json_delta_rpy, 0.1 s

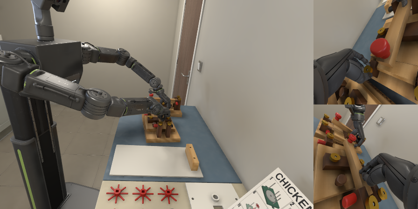R 558 232 970, 11 26 -96, 38 88 29, 0, tips 14 39 98, 22 42 106, 4 31 99, -8 35 51, -18 34 46. L 537 438 936, 0 0 -100, -97 25 0, 14, tips 12 -25 104, 20 -53 105, 0 -49 104, -8 -33 53, -17 -33 47. Base. Camera 672 -680 1469, -16 90 -41, 97 21 10

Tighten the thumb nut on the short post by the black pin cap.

{"left": {"grip": 0.01, "thumb": {"thumb_x": 0.6, "thumb_y": -3.4, "thumb_z": -4.3}, "index": {"index_x": -0.4, "index_y": 2.7, "index_z": -2.1}, "middle": {"middle_x": -0.2, "middle_y": 1.8, "middle_z": -1.5}}}
